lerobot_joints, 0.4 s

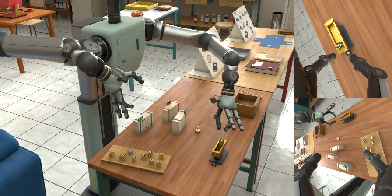R joints 60 125 -47 144 -33 36 -118, 358 -291 1167, 42 60 -68, 4 -76 -64, 91, tips 0 -58 146, 23 102 129, 0 51 147, -23 102 129. L joints 79 27 -83 79 -65 3 108, 620 22 921, 9 -46 -88, -83 45 -32, 28, tips 0 23 145, 23 -98 133, 0 -22 147, -23 -98 133. Torso joints 749. Base. Camera 1003 -1197 1714, -49 75 -46, 85 53 -3
{"right_j1.pos": 59.6, "right_j2.pos": 125.1, "right_j3.pos": -46.6, "right_j4.pos": 144.0, "right_j5.pos": -32.7, "right_j6.pos": 36.4, "right_j7.pos": -118.1, "right_grip.pos": 72, "right_thumb_x.pos": 0.0, "right_thumb_y.pos": -57.8, "right_thumb_z.pos": 145.6, "right_index_x.pos": 23.0, "right_index_y.pos": 102.3, "right_index_z.pos": 129.1, "right_middle_x.pos": 0.0, "right_middle_y.pos": 50.8, "right_middle_z.pos": 146.8, "right_ring_x.pos": -23.0, "right_ring_y.pos": 102.3, "right_ring_z.pos": 129.1, "left_j1.pos": 78.6, "left_j2.pos": 26.6, "left_j3.pos": -82.8, "left_j4.pos": 79.0, "left_j5.pos": -65.3, "left_j6.pos": 3.1, "left_j7.pos": 108.0, "left_grip.pos": 22, "left_thumb_x.pos": 0.0, "left_thumb_y.pos": 23.2, "left_thumb_z.pos": 144.8, "left_index_x.pos": 23.0, "left_index_y.pos": -98.3, "left_index_z.pos": 133.1, "left_middle_x.pos": 0.0, "left_middle_y.pos": -22.2, "left_middle_z.pos": 146.6, "left_ring_x.pos": -23.0, "left_ring_y.pos": -98.3, "left_ring_z.pos": 133.1, "t1.pos": 748.6, "forward.pos": 0.0, "left.pos": 0.0, "turn_left.pos": 0.0}

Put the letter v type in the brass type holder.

{"right_j1.pos": 71.2, "right_j2.pos": 112.4, "right_j3.pos": -54.6, "right_j4.pos": 144.2, "right_j5.pos": -50.5, "right_j6.pos": 31.4, "right_j7.pos": -80.7, "right_grip.pos": 50, "right_thumb_x.pos": 0.0, "right_thumb_y.pos": -45.6, "right_thumb_z.pos": 145.5, "right_index_x.pos": 23.0, "right_index_y.pos": 102.4, "right_index_z.pos": 129.1, "right_middle_x.pos": 0.0, "right_middle_y.pos": 32.5, "right_middle_z.pos": 146.8, "right_ring_x.pos": -23.0, "right_ring_y.pos": 102.4, "right_ring_z.pos": 129.1, "left_j1.pos": 82.8, "left_j2.pos": 33.8, "left_j3.pos": -88.9, "left_j4.pos": 89.3, "left_j5.pos": -59.9, "left_j6.pos": 3.2, "left_j7.pos": 73.0, "left_grip.pos": 22, "left_thumb_x.pos": 0.0, "left_thumb_y.pos": 23.1, "left_thumb_z.pos": 144.9, "left_index_x.pos": 23.0, "left_index_y.pos": -102.3, "left_index_z.pos": 129.7, "left_middle_x.pos": 0.0, "left_middle_y.pos": -22.9, "left_middle_z.pos": 147.0, "left_ring_x.pos": -23.0, "left_ring_y.pos": -102.3, "left_ring_z.pos": 129.7, "t1.pos": 749.1, "forward.pos": -0.1, "left.pos": -0.1, "turn_left.pos": 0.0}
